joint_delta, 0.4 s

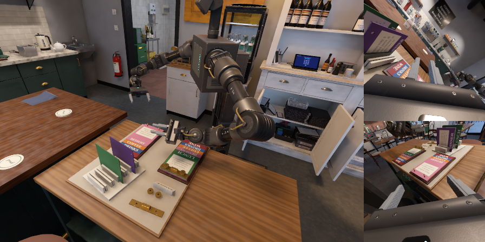R joints 59 35 -78 84 -44 36 -148, 505 -51 1004, -23 91 -35, 96 26 4, 110. L joints -22 75 -46 126 52 6 -103, 412 380 1055, 93 -37 -1, -30 -76 58, 24. Torso joints 859. Base. Camera 404 1101 1546, -15 -84 -52, -99 14 6

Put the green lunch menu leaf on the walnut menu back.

R500500500501500500500500 L504660511379467590601500
